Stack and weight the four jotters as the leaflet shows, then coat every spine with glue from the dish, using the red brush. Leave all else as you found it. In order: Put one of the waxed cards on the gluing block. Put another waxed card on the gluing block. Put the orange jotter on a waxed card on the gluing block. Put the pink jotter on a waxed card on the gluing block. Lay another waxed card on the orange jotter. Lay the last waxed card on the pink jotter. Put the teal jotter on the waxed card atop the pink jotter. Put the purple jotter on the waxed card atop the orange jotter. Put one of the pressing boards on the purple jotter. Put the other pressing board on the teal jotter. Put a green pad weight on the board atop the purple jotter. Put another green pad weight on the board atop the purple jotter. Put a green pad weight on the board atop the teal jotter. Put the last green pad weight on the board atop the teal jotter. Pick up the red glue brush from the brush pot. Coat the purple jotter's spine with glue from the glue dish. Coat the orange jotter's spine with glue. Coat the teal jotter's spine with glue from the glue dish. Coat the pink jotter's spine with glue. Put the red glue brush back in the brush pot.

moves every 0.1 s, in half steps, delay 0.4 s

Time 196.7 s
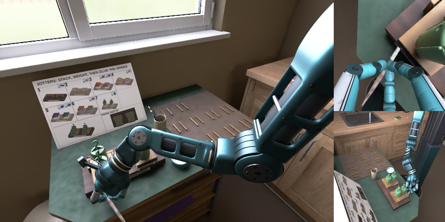C536 R450625320465594503564521574001t500486651i504502652m494504652e544571313

R536500519
R537500521
R527500513
R487500478
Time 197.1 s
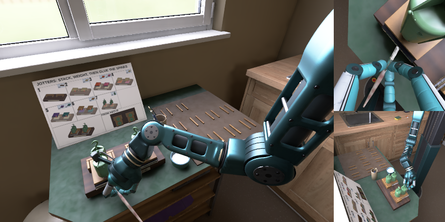C536 R458626324465594503564522574001t500486651i504502652m494504652e550572312

R452500444
R455500450
hold
hold
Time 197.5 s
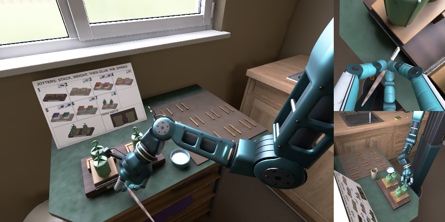C536 R464626327465594503564522574001t500486651i504502652m494504652e555573310

hold
hold
hold
R459502490498502500500
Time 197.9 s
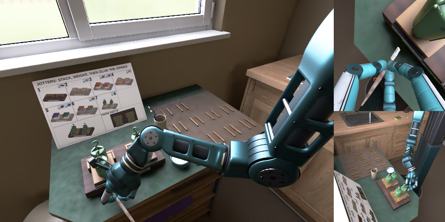C536 R457626319466594503564521574001t500486651i504502652m494504652e551572311

R427502484498504500500
R437500490
R478500502
R513500514
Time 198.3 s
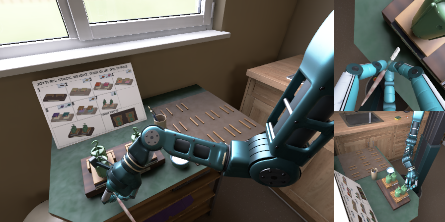C536 R457626319465594503564521573001t500486651i504502652m494504652e551572311

R530498518
R537500521
R536500519
R535500520
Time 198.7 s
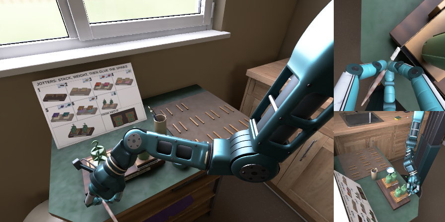C536 R447626318465594503566522572001t500486651i504502652m494504652e542571313

R535500520
R535500520
R537500521
R537500521
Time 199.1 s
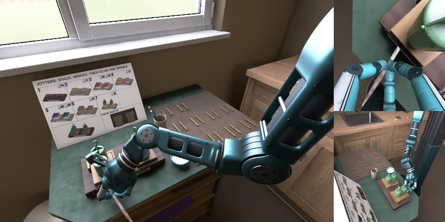C536 R454626322465594503565522572001t500486651i504502652m494504652e547572312

R527500513
R489500478
R448502443
R415510444
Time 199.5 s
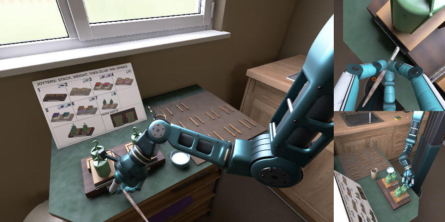C536 R462626326465594503565522572001t500486651i504502652m494504652e553573311

R410516467
R437512490
R476504505
R511500514
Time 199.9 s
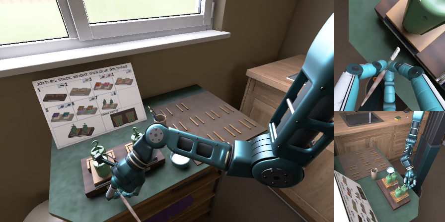C536 R457626320465594503565522572001t500486651i504502652m494504652e553573311

R530498518
R537500521
R537500521
R535500520
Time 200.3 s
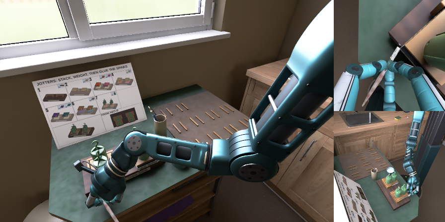C536 R447628319466594503565522572001t500486651i504502652m494504652e542571313

R535500520
R535500522
R537500521
R535500522
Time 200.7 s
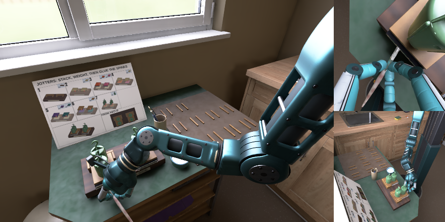C536 R454628323465594503565522572001t500486651i504502652m494504652e547572312

R527502513
R487500478
R446500446
R417502443
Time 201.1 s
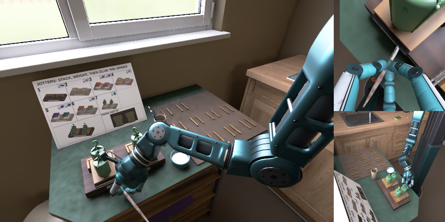C536 R462628326465594503565522572001t500486652i504502652m494504652e553573311

R411502465
R438500488
R478500502
R513500514
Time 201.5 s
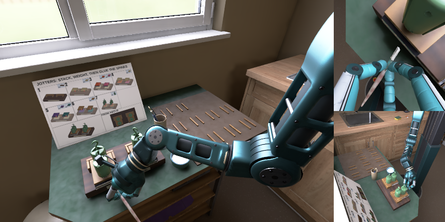C536 R457628321465594503565522572001t500486651i504502652m494504652e552572311

R532498518
R537498521
R537500521
R535502520
